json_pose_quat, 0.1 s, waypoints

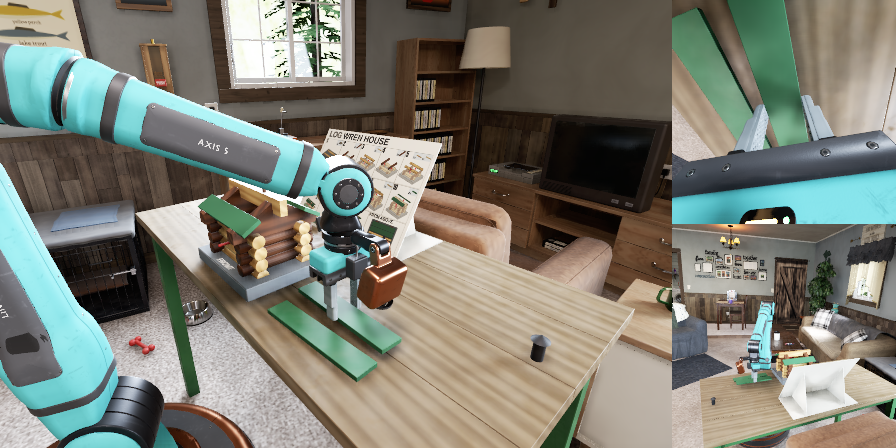R 433 -194 29, 1 0 -100, 100 -1 1, 44. Camera 77 -614 405, 59 72 -37, 77 -64 -2
{"arm": {"position": [0.433, -0.194, 0.029], "rotation": [0.002, 0.712, 0.702, 0.002], "gripper": 0.044}}

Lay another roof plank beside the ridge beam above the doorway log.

{"arm": {"position": [0.433, -0.194, 0.098], "rotation": [0.000, 0.712, 0.702, -0.001], "gripper": 0.040}}
